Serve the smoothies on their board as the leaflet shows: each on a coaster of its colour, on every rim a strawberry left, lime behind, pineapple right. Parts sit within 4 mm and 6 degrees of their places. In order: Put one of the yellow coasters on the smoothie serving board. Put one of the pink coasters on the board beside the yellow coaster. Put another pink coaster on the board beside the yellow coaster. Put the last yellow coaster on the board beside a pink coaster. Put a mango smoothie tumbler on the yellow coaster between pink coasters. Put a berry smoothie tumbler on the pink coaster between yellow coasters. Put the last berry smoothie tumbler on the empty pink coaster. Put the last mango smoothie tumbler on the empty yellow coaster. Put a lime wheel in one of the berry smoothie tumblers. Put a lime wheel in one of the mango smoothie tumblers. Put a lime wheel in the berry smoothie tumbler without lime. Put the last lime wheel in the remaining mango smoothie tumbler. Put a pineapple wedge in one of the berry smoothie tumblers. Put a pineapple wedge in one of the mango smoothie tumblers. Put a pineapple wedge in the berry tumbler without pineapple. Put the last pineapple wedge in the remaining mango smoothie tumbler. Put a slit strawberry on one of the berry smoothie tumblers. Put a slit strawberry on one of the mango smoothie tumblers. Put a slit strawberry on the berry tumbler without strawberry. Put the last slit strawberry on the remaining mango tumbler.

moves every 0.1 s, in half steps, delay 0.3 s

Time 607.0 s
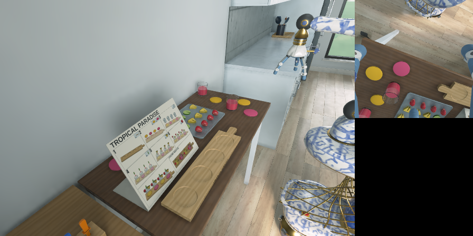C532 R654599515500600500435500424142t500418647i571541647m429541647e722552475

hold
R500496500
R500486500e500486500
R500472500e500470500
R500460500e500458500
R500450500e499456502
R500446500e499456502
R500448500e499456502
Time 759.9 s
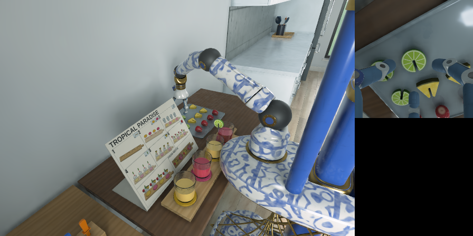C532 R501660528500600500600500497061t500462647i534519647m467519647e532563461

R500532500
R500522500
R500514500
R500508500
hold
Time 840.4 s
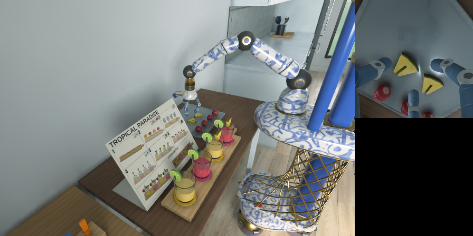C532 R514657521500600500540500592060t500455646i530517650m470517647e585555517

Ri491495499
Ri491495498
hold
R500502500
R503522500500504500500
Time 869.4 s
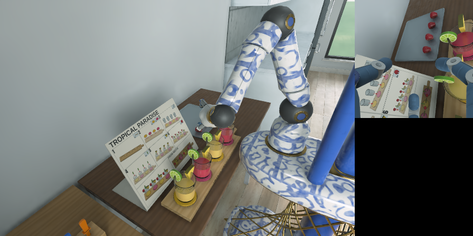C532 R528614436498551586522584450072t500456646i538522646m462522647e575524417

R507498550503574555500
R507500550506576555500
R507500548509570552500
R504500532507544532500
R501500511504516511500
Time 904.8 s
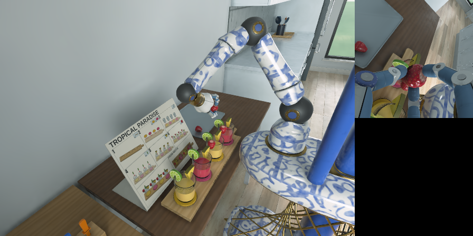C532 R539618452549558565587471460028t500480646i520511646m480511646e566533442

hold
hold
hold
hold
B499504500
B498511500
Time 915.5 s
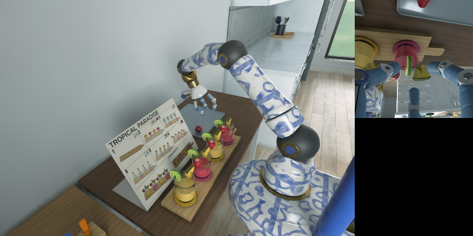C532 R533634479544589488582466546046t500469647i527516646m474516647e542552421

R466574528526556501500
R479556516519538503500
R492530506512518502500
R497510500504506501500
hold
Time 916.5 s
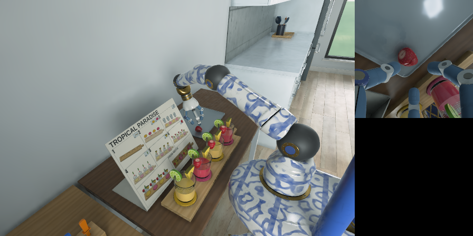C532 R523656489535593489589463472046t500469647i527516646m474516647e536572429

R507532498500512500500
R507522498
R504512498
hold
hold
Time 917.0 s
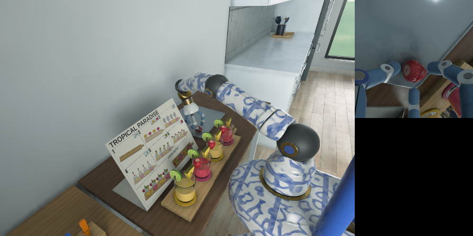C532 R523666490532593481580463454046t500469647i527516646m474516647e537582434

hold
Rt500506500i496498500m504497500
hold
Rt500506500m504497500
Rt500506500i496498500m505497500
Rt500506500i497498500m505498500
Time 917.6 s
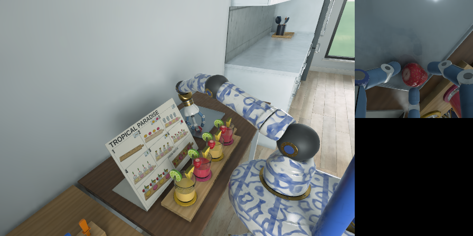C532 R523667490532593481581463454042t500472647i525515646m475514647e537581434

Rt500506500i497498500m505498500
Rt500506500i496498501m505497500
Rt500503498i497498499m504497498
Rt500505497i493495497m507495496
Ri493495496m507495496
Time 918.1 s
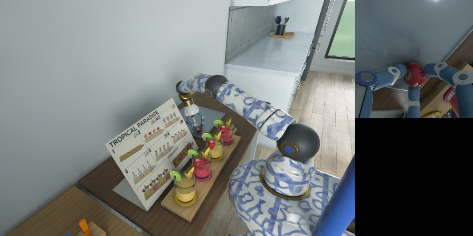C532 R523667490532593481581463454030t500480647i522513647m481512647e537581434

Ri493496497
Rm506497497
Ri494497497
hold
hold
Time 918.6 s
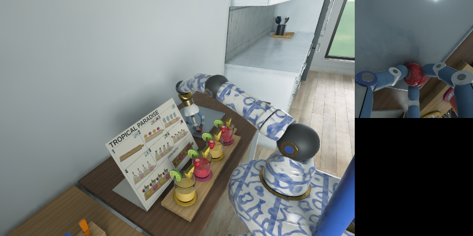C532 R523667490532593481581463454027t500481646i520512646m482510646e537581434

R500486500
R500470500
R501452496499494502500
R506436490499484502500
R515416473496470502500
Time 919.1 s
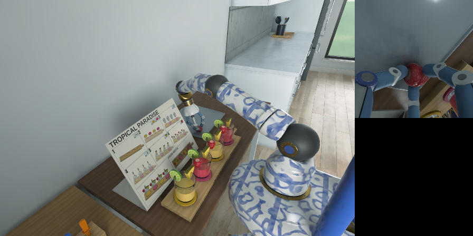C532 R523666490532593481581463454027t500481646i520512646m482510646e537580433

R522400456494456500500
R523396438493444502500
R523398426490436499500
R520406415487426497500
R515416408487418494500
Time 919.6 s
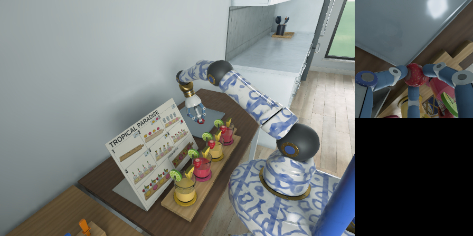C532 R527646483534593488590464477027t500481646i520512646m482510646e539555421

R509430406484414491500e550416416
R503442406482412487500m506498498
R498454409480412483500
R495462410480412480500
R493470413478414476500
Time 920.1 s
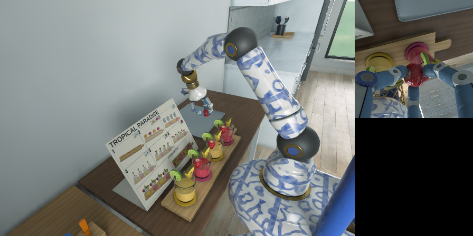C532 R531624461540591504581462544027t500481646i520512646m482510646e551530398

R490476416478414474500
R487482419476416469500
R487484419476418467500
R486488420476420464500
R485490419475420461500
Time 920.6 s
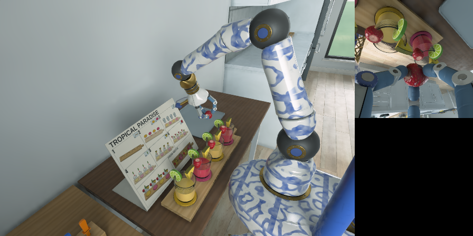C532 R530616439546585524517465592027t500481646i520512646m482511646e560522383

R482492419474422457500
R482494419473426454500
R482498419473428451500i493498497
R480500415474430450500
R477502413474432447500
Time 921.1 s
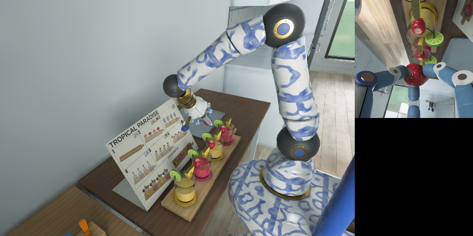C532 R526613419550575542442494581027t500481646i520512646m482511646e560521376

R474502410472436443500
R469506406472438440500
R465512402472440440500
R457520396475444440500
R451526393476448438500
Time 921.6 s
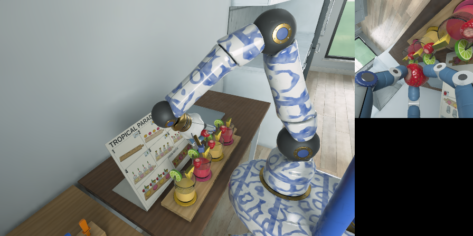C532 R520612396552562559415544528027t500481646i520512646m481511646e550525371

R440540400478456442500
R430552415480462446500
R430568449483470455500i494497498m507498497e422592447
R440574481487476463500e442580448
R462564507491482474500
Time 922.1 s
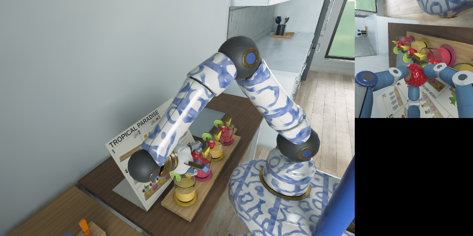C532 R508619370551548571449584480027t500481646i520513646m481511646e526543362

R483548520493486484500
R496528517
R499508507498496499500
R499500502
Rt500503499
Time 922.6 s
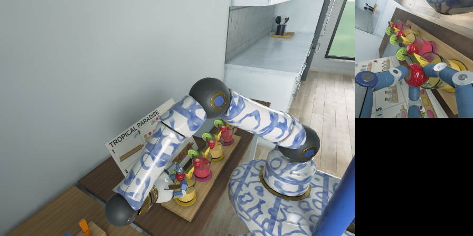C532 R497634368550541576479591465027t500481646i520513646m482511646e517556356

hold
hold
R494510492502502501500
R488522487e490524481
R489526488500502503500e494520476
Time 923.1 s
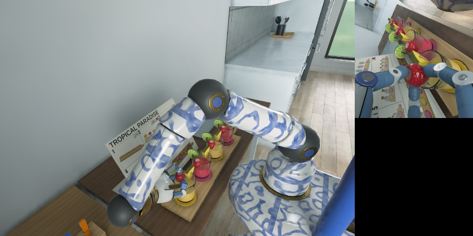C532 R497634368549541576479591464027t500481646i520512646m482511646e517556356

R495522496500500503500e498512480
R500520500
R500520500
R502522501
R502524501
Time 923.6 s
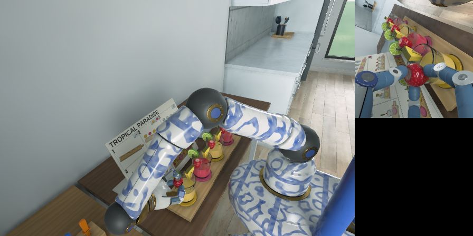C532 R495640366550541576477591465027t500481646i520512646m482511646e515561351

R502522501
R500518503
hold
hold
R500502500i492497497
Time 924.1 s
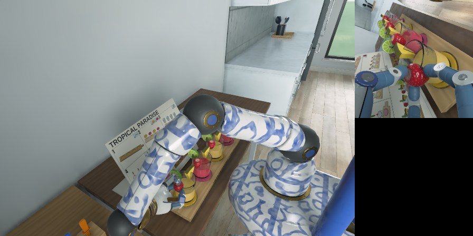C532 R495646366550541576477591465027t500481646i520512646m482511646e513564351

hold
Rt500503499i494498498m505499499
Rt500501500i498500500m502500500
R500500500t500499500i501501500m500501500
Ri501501500m499501500
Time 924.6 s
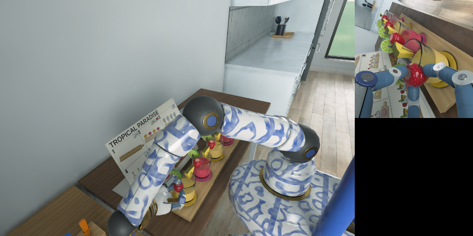C532 R495646366550541576477591465027t500481646i520512646m482510646e513564351

Rt500498500i502501500m499502500
Rt500498500i502502500m498502500
R500500500t500493500i505503500m495503500
Rt500492500i505503500m495503500
Ri503502500
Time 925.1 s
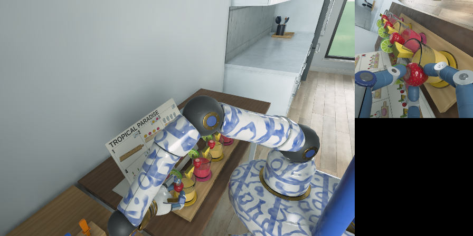C532 R495646366550542576477591465032t500478647i522513646m480512646e513564351

Ri500500501m497502500
hold
hold
R498482499t500495500i504503500m495503500
R498462496t500489500i510506500m490505500
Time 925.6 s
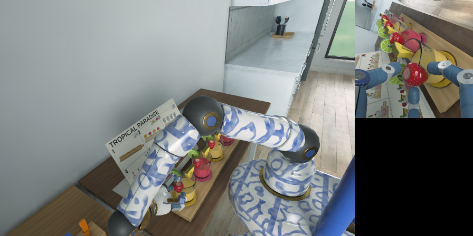C532 R495646366550542576477591465044t500470647i526515647m474515646e513564351

R496442492t500484500i514508500m486508500
R492430488t500486500i512507500m488507500
R487420481e525466482
R485418477e529468469
R488430480e526476467
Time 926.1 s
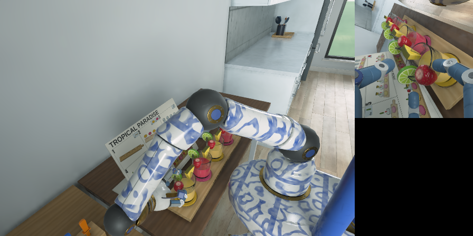C532 R494635364549542576477591465072t500455647i538522647m462522647e516558351

R492450485e519486471
R495474493i501500500e510494482
hold
hold
hold
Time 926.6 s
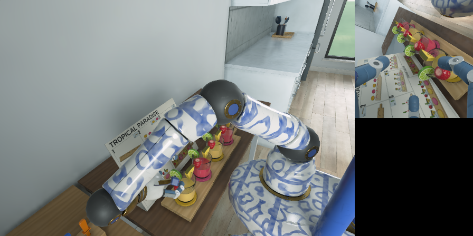C532 R491620360550542576477591465080t500452647i541524647m459524646e522553344

hold
hold
hold
hold
hold
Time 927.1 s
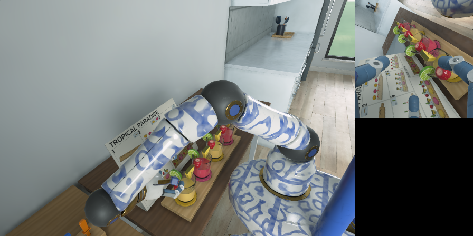C532 R491620360550542576477591465080t500452647i541524647m459524646e522553344

hold
hold
hold
hold
hold
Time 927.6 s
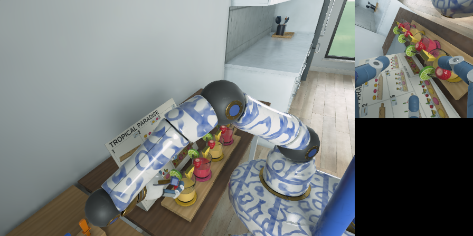C532 R491620360550542576477591465080t500452647i541524647m459524646e522553344

done
